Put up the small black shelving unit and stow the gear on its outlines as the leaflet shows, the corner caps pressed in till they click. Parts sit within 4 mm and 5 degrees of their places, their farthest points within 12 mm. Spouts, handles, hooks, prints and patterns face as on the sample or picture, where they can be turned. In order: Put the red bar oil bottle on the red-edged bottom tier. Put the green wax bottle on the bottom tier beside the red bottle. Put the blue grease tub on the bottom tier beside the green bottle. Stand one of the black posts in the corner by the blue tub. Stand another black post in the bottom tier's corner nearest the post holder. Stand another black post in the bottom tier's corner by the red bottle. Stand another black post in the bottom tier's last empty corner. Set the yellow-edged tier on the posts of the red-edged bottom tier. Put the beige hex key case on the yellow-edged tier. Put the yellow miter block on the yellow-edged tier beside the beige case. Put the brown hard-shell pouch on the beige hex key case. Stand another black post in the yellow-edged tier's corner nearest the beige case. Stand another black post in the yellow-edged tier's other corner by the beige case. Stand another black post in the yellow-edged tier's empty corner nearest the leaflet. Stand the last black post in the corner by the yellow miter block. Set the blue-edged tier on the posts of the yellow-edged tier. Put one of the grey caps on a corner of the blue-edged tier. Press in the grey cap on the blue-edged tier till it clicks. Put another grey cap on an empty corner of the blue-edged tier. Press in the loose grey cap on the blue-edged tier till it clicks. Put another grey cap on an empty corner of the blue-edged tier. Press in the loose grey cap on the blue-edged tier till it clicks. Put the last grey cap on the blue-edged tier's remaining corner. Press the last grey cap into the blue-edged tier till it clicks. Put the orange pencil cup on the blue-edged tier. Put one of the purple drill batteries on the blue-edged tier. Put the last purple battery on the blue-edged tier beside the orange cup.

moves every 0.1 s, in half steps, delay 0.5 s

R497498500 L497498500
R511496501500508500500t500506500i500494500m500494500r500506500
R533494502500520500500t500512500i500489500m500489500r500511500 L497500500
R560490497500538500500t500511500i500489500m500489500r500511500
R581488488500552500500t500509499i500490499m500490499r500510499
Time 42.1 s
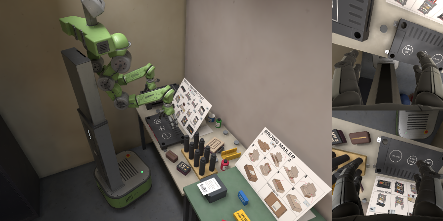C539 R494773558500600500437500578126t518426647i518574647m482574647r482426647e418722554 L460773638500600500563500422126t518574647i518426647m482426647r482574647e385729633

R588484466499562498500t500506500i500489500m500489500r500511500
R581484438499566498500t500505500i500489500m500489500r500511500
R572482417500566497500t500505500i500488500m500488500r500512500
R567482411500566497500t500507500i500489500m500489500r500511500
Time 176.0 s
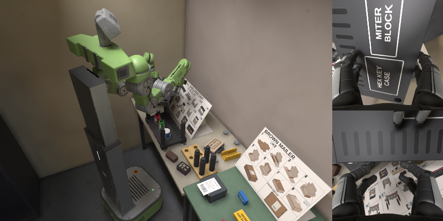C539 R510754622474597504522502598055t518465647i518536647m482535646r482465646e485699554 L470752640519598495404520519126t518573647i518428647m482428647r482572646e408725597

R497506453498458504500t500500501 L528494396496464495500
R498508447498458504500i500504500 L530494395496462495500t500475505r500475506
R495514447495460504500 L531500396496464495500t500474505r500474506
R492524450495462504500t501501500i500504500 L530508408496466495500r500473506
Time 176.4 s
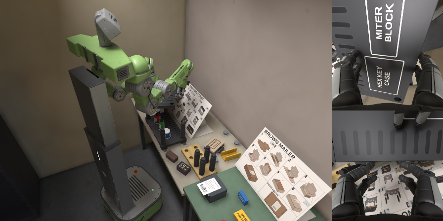C539 R515754613475597496498504600055t519464646i518535647m482535646r482465646e487699552 L472753622520598498402520495126t518574646i518428647m482428647r482573646e403730589

R489538465497472505500t501501500i500505501 L524522441499478496500t501473505
R486546480 L519530476501488494500r500472506
R482542491e493518495 L514526499
R481530495 L512514505t500473505r500472506
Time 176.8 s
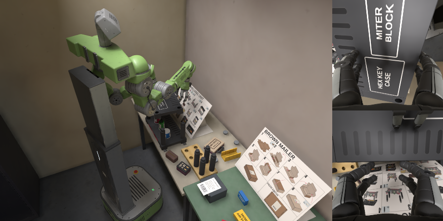C539 R518755603477597488472505596055t519464647i518535646m482535646r482465646e487699549 L475754601521598501406520471126t518574646i518428647m482428647r482574646e400734584

R481518495
Lr500471506
L512488505502498496500
L514490507t501473506
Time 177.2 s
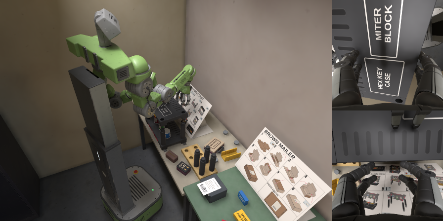C539 R519760598479596484460507592055t518465647i518536646m482535646r482465646e486704547 L477759589520598503411520460126t519574646i518428647m482428647r482574646e400739582

hold
R482508494501496504500 Lr500470507
R481520492505496509500 L514496504506498501500
R480532488509498514500 L514502501511498507500
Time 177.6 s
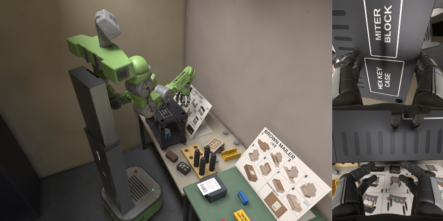C539 R519763598479596483460507591055t518465647i518536646m482535646r482465646e486705546 L477762589521598502411520459126t518573646i518428647m482428647r482573646e399742582

R480536488508498516500 L513504500511498507500
R481530490506498513500t502500500 L514502501510498502500
R481518492 L514498504t500473505r500469506
Ri500505501
